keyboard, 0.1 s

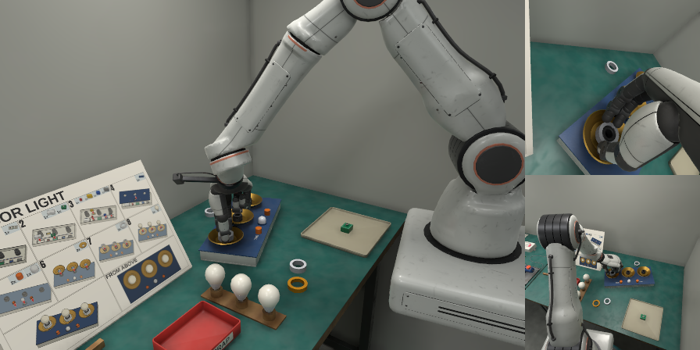R -110 530 921, 1 100 0, -10 0 99, 32, tips 20 37 177, 33 89 177, 9 92 177, -14 60 79, -31 59 72. Base. Camera 594, 0 37 93, 100 1 0

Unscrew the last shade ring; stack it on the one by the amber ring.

> f1 q7 x15 index -1 2 1 middle 0 1 1 ring -1 2 0
